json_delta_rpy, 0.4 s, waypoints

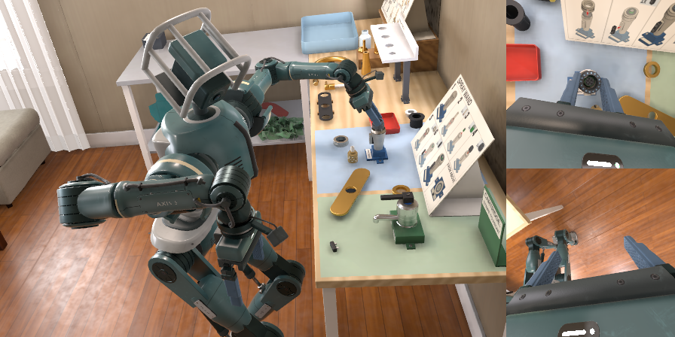R 317 -450 327, 0 0 -100, 0 -100 0, 110. L 422 494 148, 50 5 -87, 9 -100 0, 35. Base. Camera 645 -1052 1023, -35 75 -55, 93 34 -13

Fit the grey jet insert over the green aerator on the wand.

{"right": {"position": {"x": 0.1, "y": 0.1, "z": -0.1}}, "left": {"position": {"x": 0.6, "y": 0.4, "z": -4.8}, "grip": 0.23}, "base": {"forward": -0.1, "left": 0.1, "turn_left": 0.0}}
